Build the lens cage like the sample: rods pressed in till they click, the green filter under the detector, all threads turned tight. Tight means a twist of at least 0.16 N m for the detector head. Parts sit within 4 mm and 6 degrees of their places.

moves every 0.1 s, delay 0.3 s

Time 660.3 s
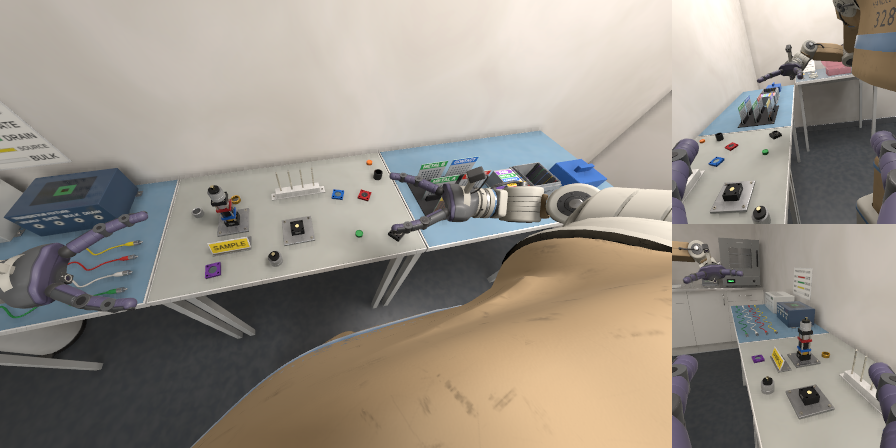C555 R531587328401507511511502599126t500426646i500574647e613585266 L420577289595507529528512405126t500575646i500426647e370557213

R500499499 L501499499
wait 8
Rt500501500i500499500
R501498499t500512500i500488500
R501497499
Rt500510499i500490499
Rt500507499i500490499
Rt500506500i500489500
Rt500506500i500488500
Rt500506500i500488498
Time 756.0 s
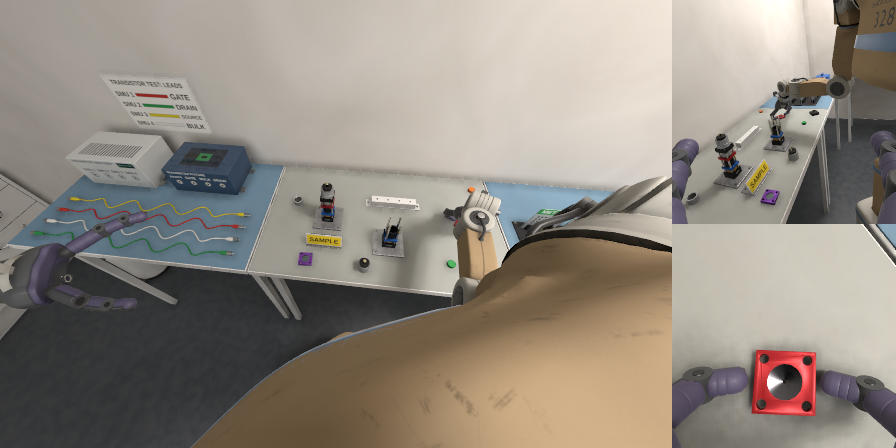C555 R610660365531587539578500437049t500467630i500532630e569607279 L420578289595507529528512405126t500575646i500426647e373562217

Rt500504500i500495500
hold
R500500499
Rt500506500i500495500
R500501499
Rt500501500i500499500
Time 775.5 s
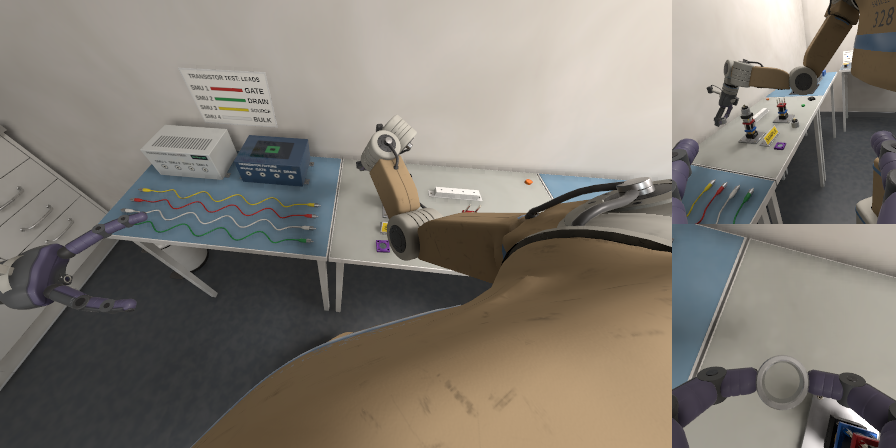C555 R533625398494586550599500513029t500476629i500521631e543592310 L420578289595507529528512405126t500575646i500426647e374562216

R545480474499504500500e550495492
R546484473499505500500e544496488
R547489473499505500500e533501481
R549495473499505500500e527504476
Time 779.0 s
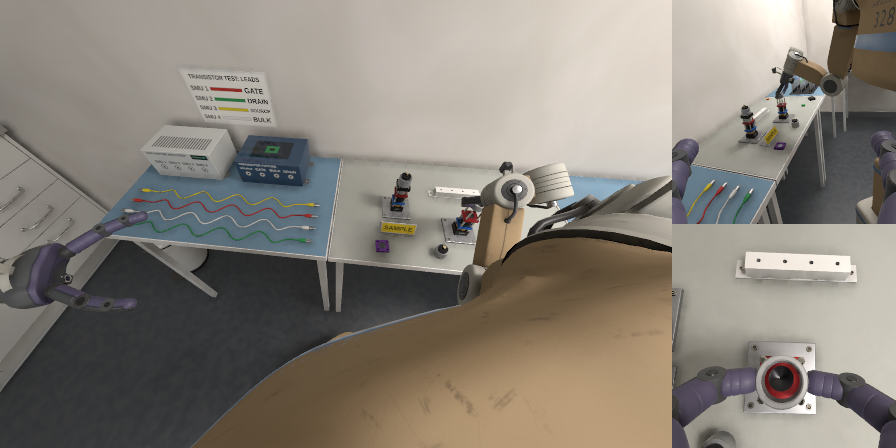C555 R604628359505587550599500489029t500476630i500521630e573605285 L420578289595507529528512405126t500575646i500426647e373562217

R500514499
R500510499
R500506499
R500503499t500505497i500493497
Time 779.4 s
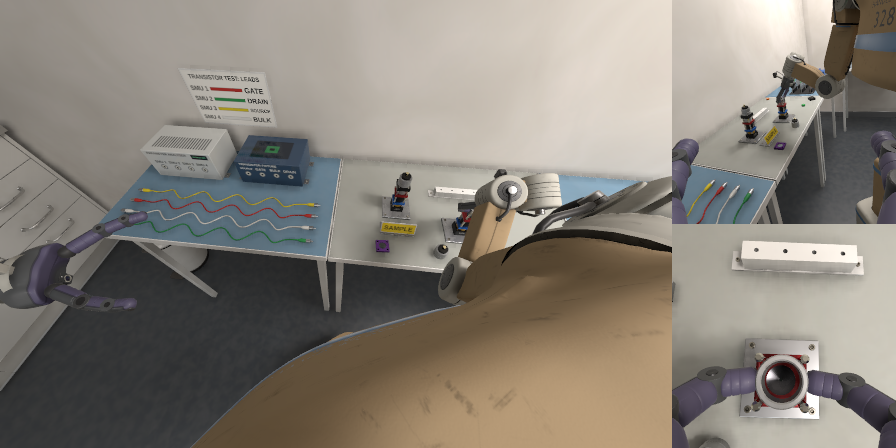C555 R605634359505586550599500489029t500476630i500521630e565605288 L420578289595507529528512405126t500575646i500426647e373562217

R501501499
hold
hold
R501498499t500504499i500494498
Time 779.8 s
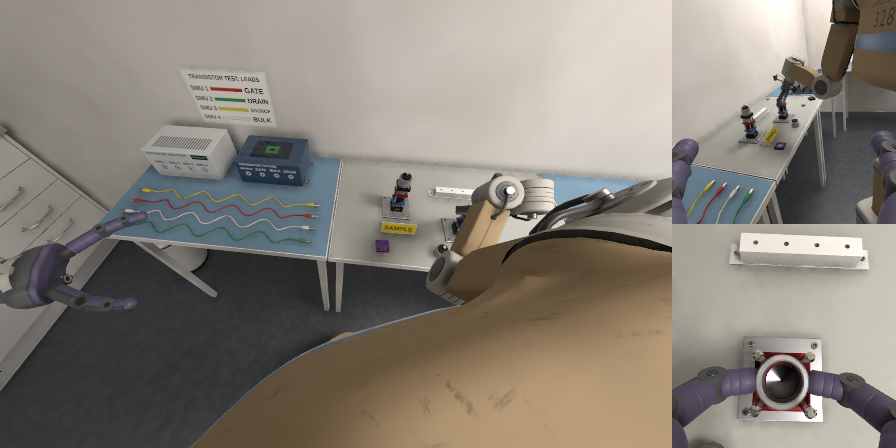C555 R604637359505586550599500489029t500476630i500521630e559605291 L420578289595507529528512405126t500575646i500426647e373562217

R501496499t500501500i500498500
R501492499t500499500i500501500
R502486499t500497500i500503500
R505476498500501500500t500495500i500505500
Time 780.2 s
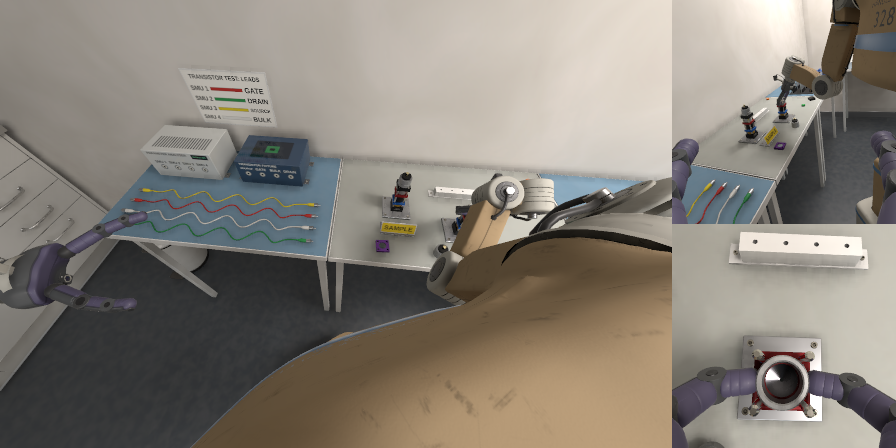C555 R605637358506587550599500489029t500476629i500521630e560605291 L420578289595507529528512405126t500575646i500426647e373562217

R510470495500503501500t500491502i500510500
R520475491500507501500t500494500i500508500
R529484488501510500500t500497500i500505500
R533496486501511500500t500500499
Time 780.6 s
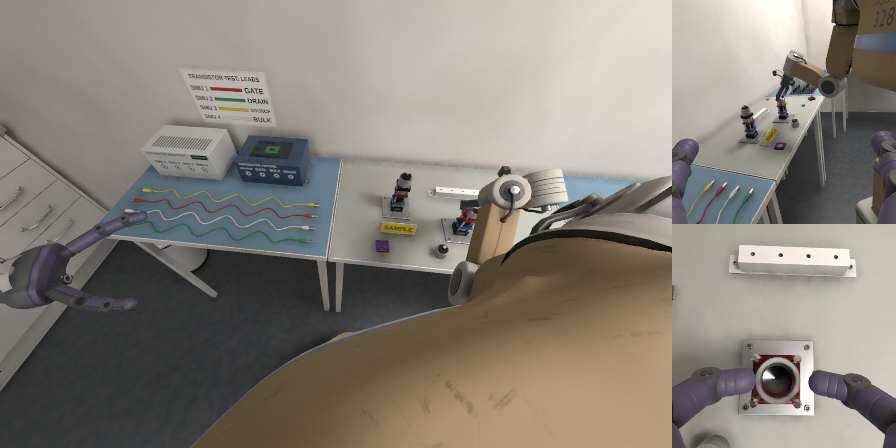C555 R606629358507587549599499487038t500471630i500525631e569606286 L420578289595507529528512405126t500575646i500426647e373562217

R535506486500512500500
R538513485500513500500
R542517483500515500500
R543519483500516500500
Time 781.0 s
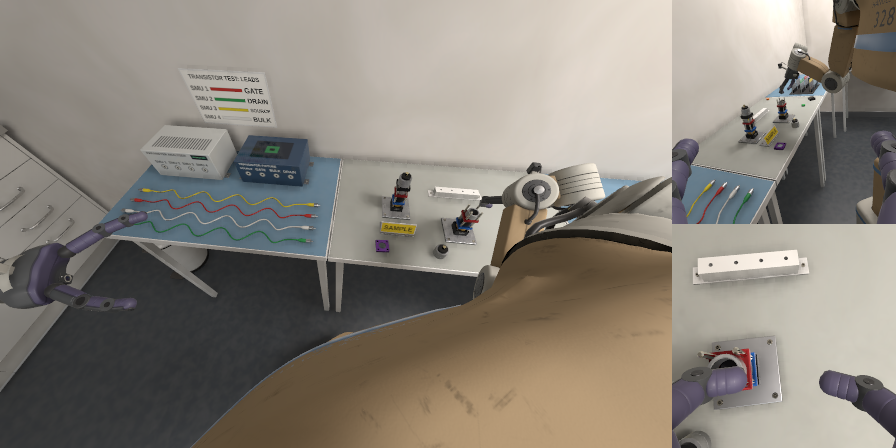C555 R619625353513587548596500473049t500467630i500532631e579604284 L420578289595507529528512405126t500575646i500426647e373562217

R545520482499516499500
R544520482499516499500
R544520481499516499500e497481537
R544520482499516499500e506480530
